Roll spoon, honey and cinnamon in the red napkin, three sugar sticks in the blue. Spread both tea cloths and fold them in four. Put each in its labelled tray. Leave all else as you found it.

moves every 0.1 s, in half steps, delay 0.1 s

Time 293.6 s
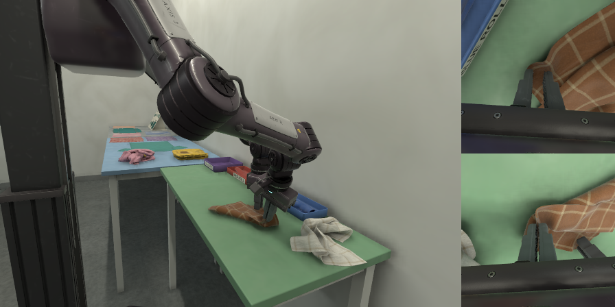C513 R530588412491594534429470564002e488503334 L527595446500600500451500413013e455495464

hold
hold
hold
L494502502500500500507
hold
hold
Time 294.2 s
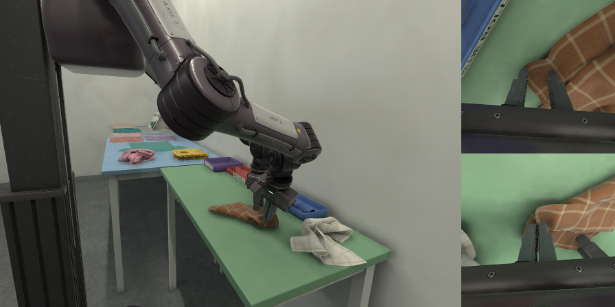C513 R530588412491594534429470564002e488503334 L527595446500600500451500413026e455495464

hold
L492502502500498500508
hold
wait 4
L494498500
L492492502
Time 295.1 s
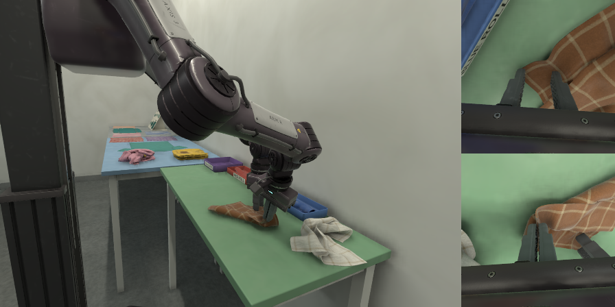C513 R530588412491594534429470564002e488503334 L527595446500600500451500413034e455496465

L494486502
L496482502
L496486500
L496492500
hold
